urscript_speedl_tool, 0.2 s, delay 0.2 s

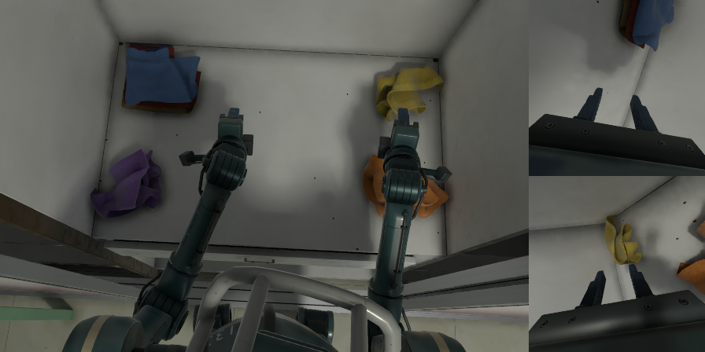R 301 1013 400, 19 55 81, -1 83 -56, 42. L -54 1037 404, 3 71 70, 4 -70 71, 50. Base. Camera 1916, 1 96 27, 100 -1 0

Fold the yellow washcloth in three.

speedl(in_tool([-0.017, 0.019, 0.053, 0.08, 0.12, 0.40]), a=5) # right
rq_move(164) # right
speedl(in_tool([0.000, 0.000, 0.000, 0.00, 0.00, 0.00]), a=5) # left
rq_move(139) # left
set_base([0.000, 0.000, 0.00])
